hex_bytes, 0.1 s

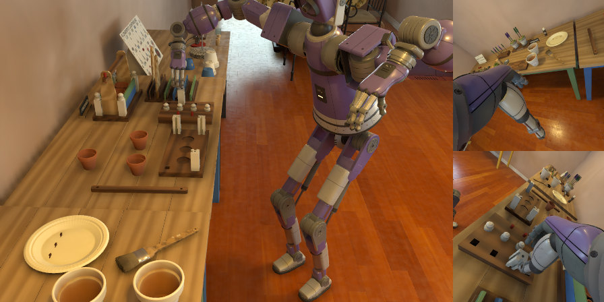R -189 731 1745, 0 100 0, -3 0 -100, 44, tips 15 18 125, 21 76 126, 4 77 125, -12 77 122. L 348 471 925, 0 100 0, 84 0 54, 96, tips 15 12 123, 21 -106 124, 4 -106 125, -13 -107 122. Base. Camera 1663, 1 53 85, 100 -1 0

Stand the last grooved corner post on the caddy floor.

7F98078808008008008A6800800800800800800800800800800800800800800800800800800000800800800800800800800800800800800800800800800
